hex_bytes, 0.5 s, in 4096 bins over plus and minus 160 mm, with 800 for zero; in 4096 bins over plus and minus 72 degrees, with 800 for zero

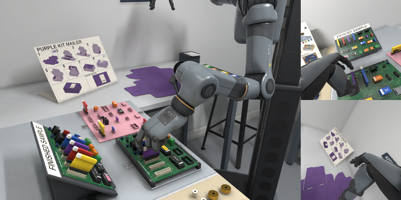R 64 103 1462, 0 100 0, -96 0 28, 96, tips 17 -13 122, 29 106 123, 6 107 125, -18 107 121. L 5 409 608, -14 95 27, 81 -5 59, 32, tips 17 -13 123, 26 -77 125, 6 -45 64, -14 -43 57. Base. Camera 1342, 0 41 91, 100 0 0

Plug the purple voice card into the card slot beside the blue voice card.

8008008008008008000008008008008008008008008008008008008008048087F38207617F0D46800800800800800800800800800800800800800800800
